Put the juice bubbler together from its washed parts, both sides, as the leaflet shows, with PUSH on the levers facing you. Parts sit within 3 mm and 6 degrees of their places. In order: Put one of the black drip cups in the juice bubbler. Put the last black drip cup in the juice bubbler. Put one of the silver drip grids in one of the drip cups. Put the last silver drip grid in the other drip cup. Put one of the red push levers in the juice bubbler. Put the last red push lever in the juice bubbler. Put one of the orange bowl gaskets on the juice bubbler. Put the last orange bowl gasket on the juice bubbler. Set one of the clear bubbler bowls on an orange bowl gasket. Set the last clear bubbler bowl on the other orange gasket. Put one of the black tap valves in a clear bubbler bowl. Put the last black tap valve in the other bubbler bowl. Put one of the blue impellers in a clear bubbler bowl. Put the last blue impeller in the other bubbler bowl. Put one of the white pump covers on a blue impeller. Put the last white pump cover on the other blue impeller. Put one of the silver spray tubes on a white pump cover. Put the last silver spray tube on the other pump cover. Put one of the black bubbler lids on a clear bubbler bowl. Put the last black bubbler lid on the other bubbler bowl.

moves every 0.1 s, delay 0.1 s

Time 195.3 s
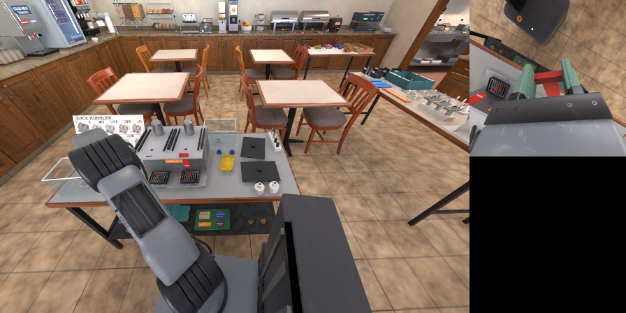C542 R393633350538583459427500432045e432564316 E417543

R507497510496482495500
R507497510496483495500
R507498510497483495500
R507498511497482494500
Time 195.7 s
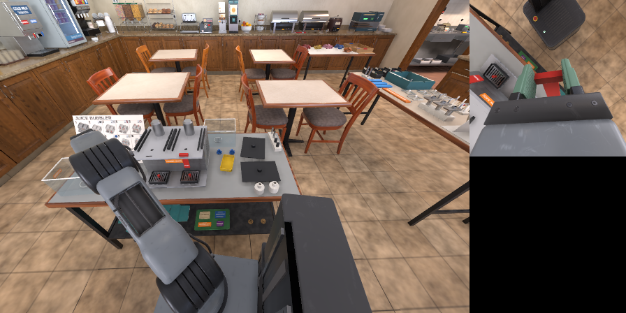C542 R396631355556577468450500413045e429567318 E417543

R506497512498482494500
R505497512498483494500
R505497512498483494500
R504497513499482493500
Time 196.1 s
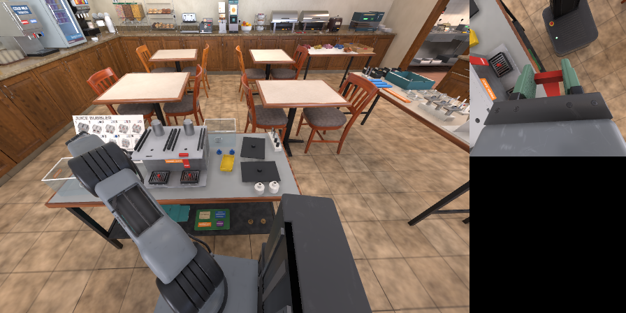C542 R399630360567571480472499404045e426570318 E417543

R504497513499482493500
R503497513499483493500
R503496514500483493500
R503496514501482493500
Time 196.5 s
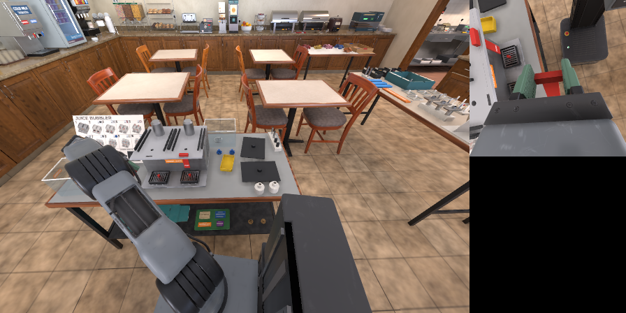C542 R400629366577563497497499400045e425571317 E417543

R502496514501483493500
R501496515501483492500
R500497516502483492500
R500496516503483493500
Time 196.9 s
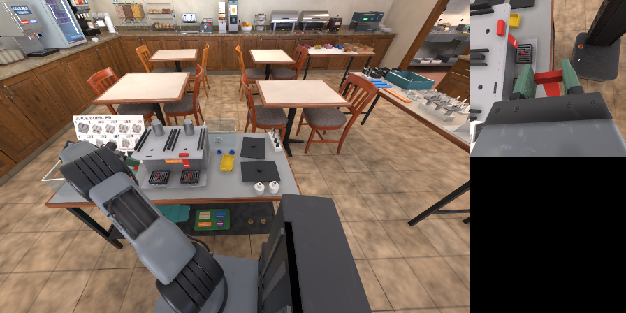C542 R401627373582553522526499404045e424570315 E417543

R500495517503483494500
R499496517503482493500
R498496517504482493500
R498495516504483494500
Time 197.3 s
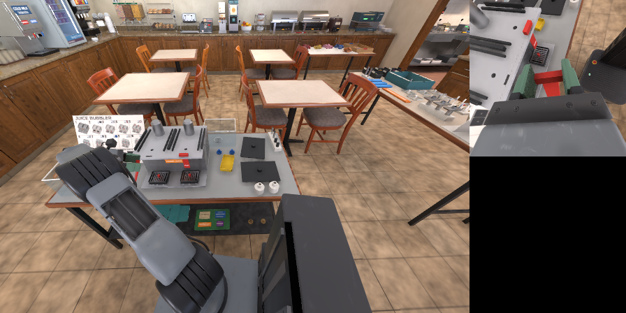C542 R401626380579544543548499412045e424568313 E417543

R497494516504483494500
R497495517505483494500
R496495518506483494500
R496494518506483495500
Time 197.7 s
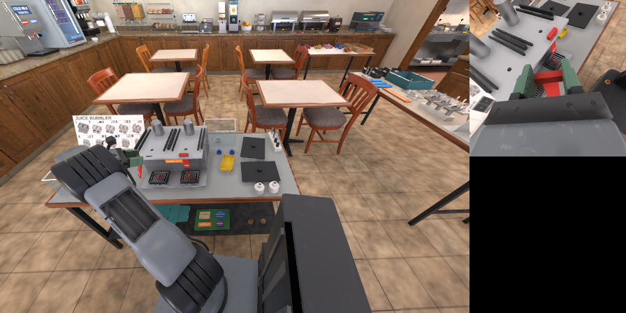C542 R399623388567532567571500429045e426565312 E417543

R495494517506483495500
R495493517506483496500
R495493517506483496500
R495493517506483496500
